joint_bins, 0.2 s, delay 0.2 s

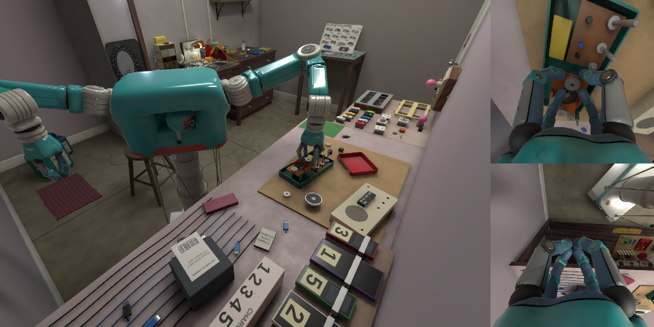R joints 105 90 -84 124 113 -88 -33, 369 -318 177, 0 1 -100, 3 100 1, 5, tips 0 -9 124, 9 0 124, 0 9 123, -9 0 123. L joints 79 116 -87 122 -77 72 110, 314 504 72, 0 -1 -100, -1 100 -1, 33, tips 0 23 123, 23 0 123, 0 -23 123, -23 0 123. Torso joints 338. Base. Camera 984 138 598, -79 13 -60, 18 98 -2

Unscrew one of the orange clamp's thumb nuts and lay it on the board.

128 128 128 128 128 128 128 8 128 128 128 128 128 128 128 128 128 128 128 128 128 128 128 128 128 127 128 67 128 128 128 128 128 128 128 128 128 128 128 128 128 128 128 128
